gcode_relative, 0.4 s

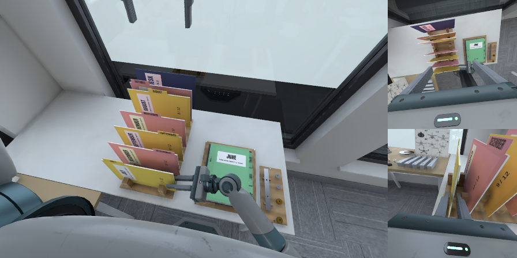R 319 157 112, -2 91 -42, 100 0 -4, 23. L 538 183 657, 0 0 -100, 0 -100 0, 128. Base. Head 12 54. Camera 125 15 819, 57 12 -82, 20 -98 0

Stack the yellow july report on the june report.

T1 G91 G1 X0.0 Y0.0 Z0.0 A0.0 B0.0 C0.0 S0.1
